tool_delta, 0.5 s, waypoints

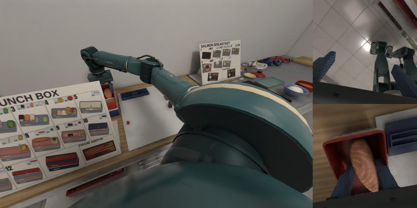R -289 359 505, 4 100 2, 92 -5 39, 43. L -393 224 -202, 0 100 0, 60 0 80, 110. Base. Head -53 42. Camera 447, 0 67 74, 100 0 0

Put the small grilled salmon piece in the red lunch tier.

R500498497484500500500 L500500500 B500500500
